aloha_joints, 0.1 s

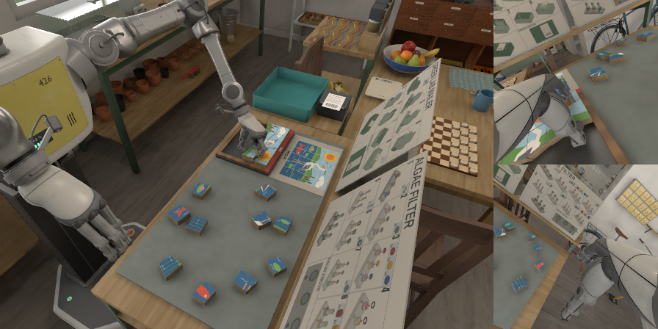R joints 73 66 -38 129 -107 101 -108, 487 -177 342, 0 0 -100, 100 0 0, 104, tips 9 -10 133, 25 112 135, 7 113 135, -11 113 131. L joints 37 94 -84 107 -39 -3 145, 509 422 50, 5 -27 -96, -99 8 -7, 24, tips 15 -23 122, 17 -77 123, 7 -49 68, -11 -46 60. Torso joints 773. Base. Camera 874 -339 835, -32 63 -70, 89 46 1
[0.647, 1.643, -1.458, 1.867, -0.685, -0.047, 2.532, 0.23, 0.015, -0.023, 0.122, 0.017, -0.077, 0.123, 0.007, -0.049, 0.068, -0.011, -0.046, 0.060, 1.270, 1.153, -0.666, 2.257, -1.875, 1.765, -1.887, 1.00, 0.009, -0.010, 0.133, 0.025, 0.112, 0.135, 0.007, 0.113, 0.135, -0.011, 0.113, 0.131, 0.773, 0.000, 0.000, 0.000]

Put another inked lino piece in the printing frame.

[0.254, 1.588, -1.015, 1.848, -0.761, -0.036, 2.511, 0.08, 0.016, -0.035, 0.120, 0.019, -0.066, 0.120, 0.007, -0.049, 0.068, -0.011, -0.045, 0.061, 1.270, 1.153, -0.667, 2.257, -1.876, 1.765, -1.886, 1.00, 0.009, -0.010, 0.133, 0.025, 0.112, 0.135, 0.007, 0.113, 0.135, -0.011, 0.113, 0.131, 0.773, 0.000, 0.000, 0.000]
